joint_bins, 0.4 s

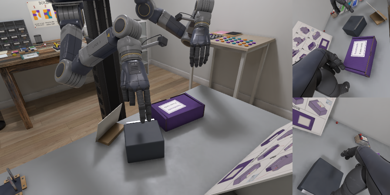R joints 23 57 -46 82 13 -98 48, 616 -210 170, 0 0 -100, 90 -44 0, 96, tips 15 -12 123, 24 106 124, 6 107 125, -10 40 66, -21 39 60. L joints 41 60 -53 96 70 -88 -16, 513 137 199, 1 -1 -100, -59 81 -2, 30, tips 15 -24 124, 21 -70 125, 3 -70 126, -12 -70 122, -28 -71 109. Torso joints 565. Base. Camera 1013 -469 473, -71 50 -50, 59 80 -5

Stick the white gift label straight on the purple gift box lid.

128 124 127 137 134 132 117 235 128 137 129 128 119 128 128 121 128 128 128 128 128 128 128 126 121 125 130 114 135 148 80 128 128 128 128 128 128 128 128 128 128 128 128 128 128 128 128 128 128 128
